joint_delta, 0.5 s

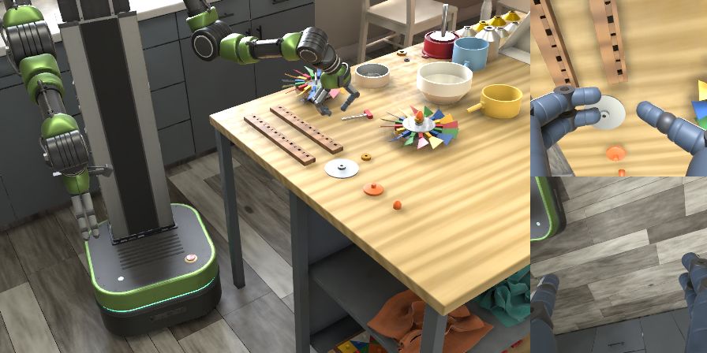R joints -4 55 21 3 -115 5, 660 -171 931, 0 0 -100, 100 0 0, 126, tips 0 -75 146, 12 74 147, -12 74 147. L joints 38 15 88 -29 -76 -132, 461 584 929, 0 -1 -100, 6 100 -1, 33, tips 0 26 130, 12 -25 131, -12 -24 131. Torso joints 722. Base. Camera 1911 -129 1810, -78 26 -56, 35 93 -6

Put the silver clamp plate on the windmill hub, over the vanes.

R500501497500502500500 L439580341476527597503t500501500i500499500m500499500 B500500500
